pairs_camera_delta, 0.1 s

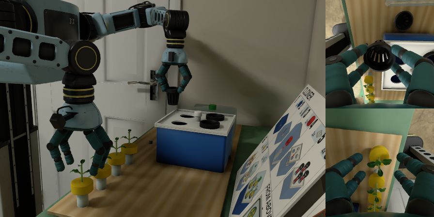R -171 116 617, -3 98 22, -98 -8 20, 56, tips 19 -36 131, 19 36 131, -19 35 131, -19 -35 131. L 37 -72 1009, -3 97 23, 94 11 -32, 37, tips 19 26 130, 19 -28 131, -19 -27 131, -19 28 131. Base. Camera 1219, 3 -97 -22

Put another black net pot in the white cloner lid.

R: position x=+0 y=+0 z=+0 rotation rx=+0.1 ry=+0.0 rz=+0.0 grip=+1 thumb thumb_x=+0 thumb_y=-1 thumb_z=+0 index index_x=+0 index_y=+0 index_z=-1 middle middle_x=+0 middle_y=+0 middle_z=+0 ring ring_x=+0 ring_y=+0 ring_z=+0 | L: position x=+38 y=+23 z=-55 rotation rx=-0.5 ry=+0.1 rz=-0.3 grip=-15 thumb thumb_x=+0 thumb_y=-8 thumb_z=-2 index index_x=+0 index_y=+16 index_z=-5 middle middle_x=+0 middle_y=+14 middle_z=-4 ring ring_x=+0 ring_y=-15 ring_z=-5 | base forward=+0 left=+0 turn_left=+0.0
